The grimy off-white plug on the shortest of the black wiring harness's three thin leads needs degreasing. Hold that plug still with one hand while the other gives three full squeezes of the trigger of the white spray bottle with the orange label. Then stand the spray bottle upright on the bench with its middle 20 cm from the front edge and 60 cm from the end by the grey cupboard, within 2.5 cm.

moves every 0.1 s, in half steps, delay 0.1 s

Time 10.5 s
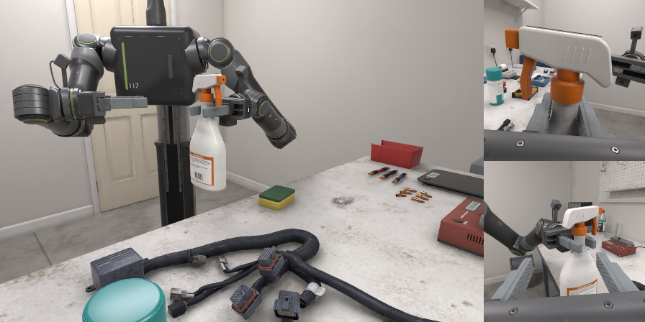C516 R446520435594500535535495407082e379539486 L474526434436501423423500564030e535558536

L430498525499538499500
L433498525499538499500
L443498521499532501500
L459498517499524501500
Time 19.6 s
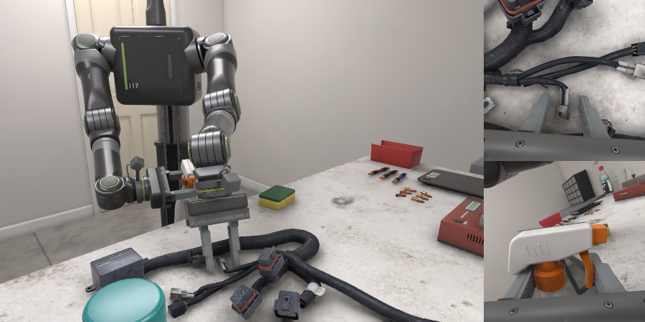C516 R474575452594500535533534412063e395543494 L493590378513593466406500465037e487527471

L500498508
hold
L500498508500500500478
hold
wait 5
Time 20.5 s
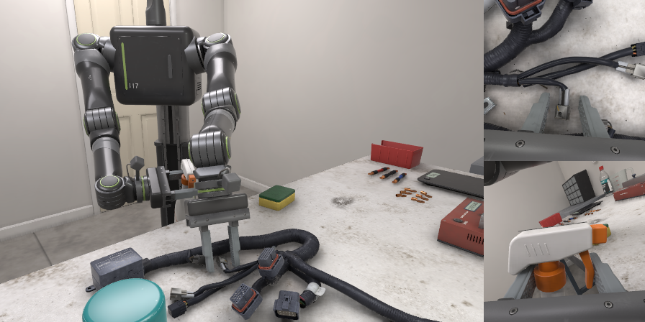C516 R474574452594500535533534412063e395543494 L493590378512593466406500465037e487527470

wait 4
L497498508500500500496
hold
hold
R496494507503500500490
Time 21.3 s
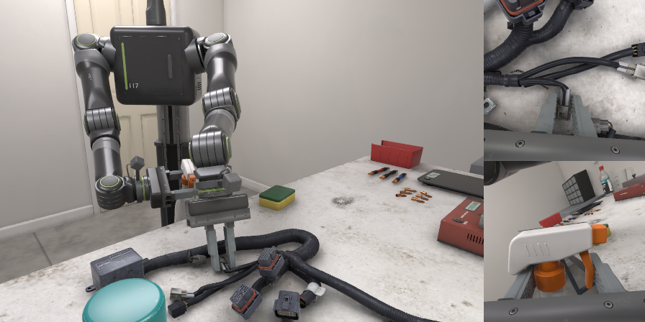C516 R474574452594500535533534412063e395543494 L493590378512593466406500465019e487526470

R496494507503500500490
R497492506504500502490
hold
R497492506501500501490
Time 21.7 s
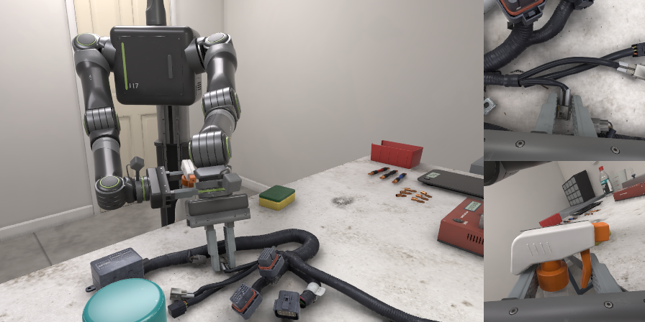C516 R474574452594500535533534412058e395543494 L493590378512593466406500465019e487526470

R496494507501500501490
R496494507503500500490
R497492506503500500490
R497492506501500501490
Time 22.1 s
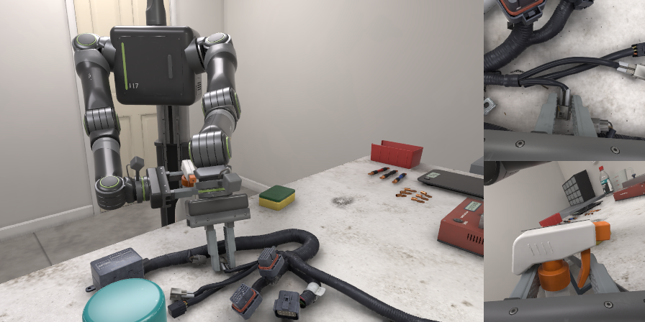C516 R474574452594500535533534412054e395543494 L493590378512593466406500465019e487526470

hold
R496494507503500500500
hold
hold
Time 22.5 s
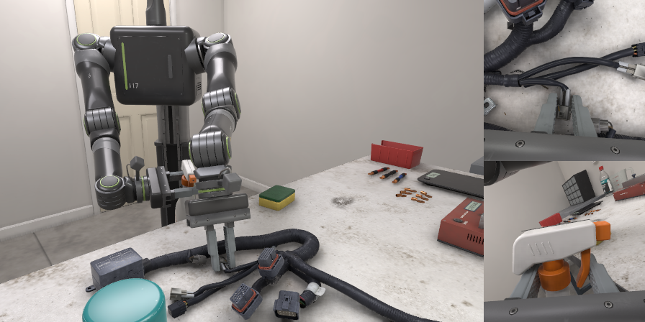C516 R473575452594500535533534412053e395543494 L493590378512593466406500465019e487526470

hold
R497492506501500501510
hold
hold
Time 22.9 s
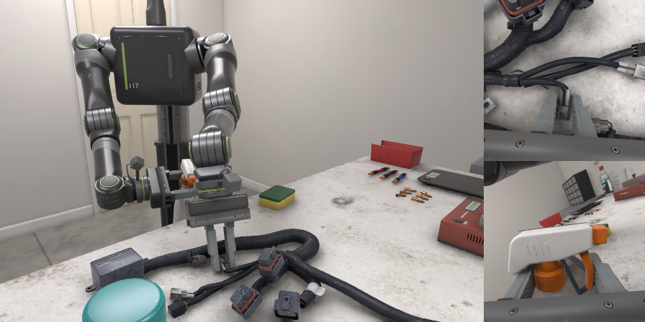C516 R473574452594500535533534412064e395543494 L493590378512593466406500465019e487526470

hold
hold
hold
R497494506503500500474
hold
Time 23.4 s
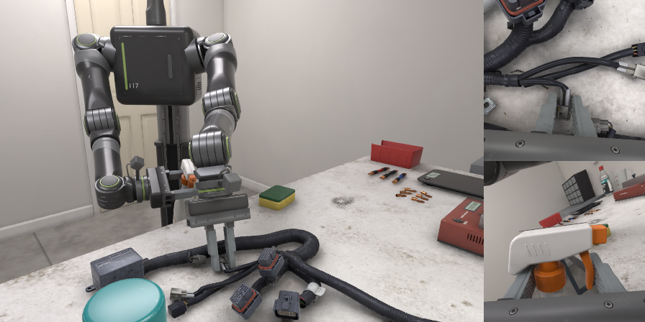C516 R474574452594500535533534412064e395544495 L493590378512593466406500465019e487526470

hold
hold
hold
hold
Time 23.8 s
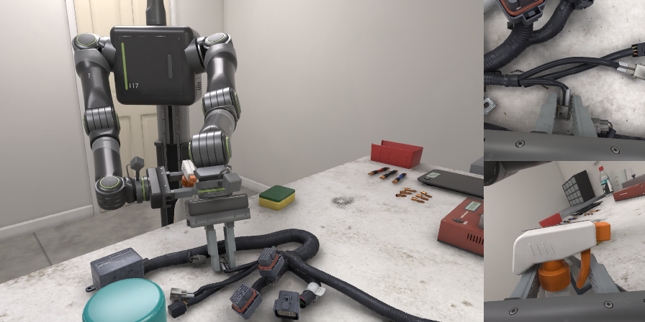C516 R474575452594500535533533412054e395543494 L493590378512593466406500465019e487526470

hold
hold
R496492507501500501510
hold
hold
